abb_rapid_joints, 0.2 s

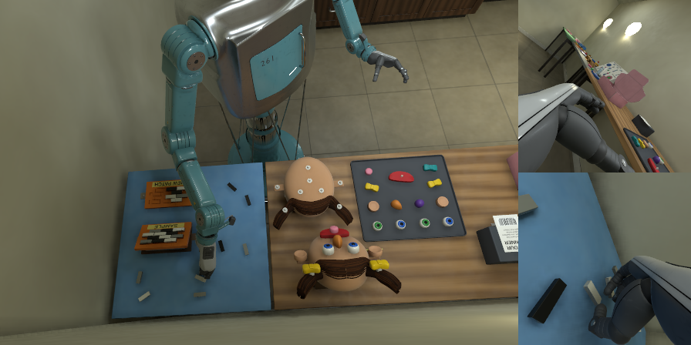R joints 3 25 12 85 -10 -63 19, 387 -561 9, -22 -36 -91, 85 -52 0, 9, tips 17 30 106, 18 64 108, 6 43 74. L joints -36 41 -7 83 38 47 92, 302 410 79, 77 -63 0, -63 -77 2, 96, tips 15 12 123, 21 -106 124, 4 -106 125. Torso joints 436. Base. Camera 648 -445 1114, -33 20 -92, 63 77 -6
T_ROB_R: MoveAbsJ [2.5,25.3,11.7,85.0,-10.5,-62.6,18.9], vmax, fine, tool0;
T_ROB_R: g_MoveTo 9.1;
T_ROB_R: Set_thumb [17.4,29.7,106.4];
T_ROB_R: Set_index [17.6,64.2,107.7];
T_ROB_R: Set_middle [6.4,43.3,74.3];
T_ROB_L: MoveAbsJ [-35.9,40.8,-6.5,82.9,38.4,47.4,92.4], vmax, fine, tool0;
T_ROB_L: g_MoveTo 96.0;
T_ROB_L: Set_thumb [15.1,11.9,123.1];
T_ROB_L: Set_index [21.2,-105.6,124.3];
T_ROB_L: Set_middle [4.1,-106.1,125.3];
Set_torso [436.4];
Set_base [0.0,0.0,0.0];

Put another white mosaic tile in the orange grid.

T_ROB_R: MoveAbsJ [2.8,24.8,11.4,83.5,-11.2,-61.2,19.5], vmax, fine, tool0;
T_ROB_R: g_MoveTo 9.3;
T_ROB_R: Set_thumb [17.6,29.0,106.1];
T_ROB_R: Set_index [17.5,64.1,107.7];
T_ROB_R: Set_middle [6.4,43.4,73.8];
Set_base [-0.1,-0.1,0.0];
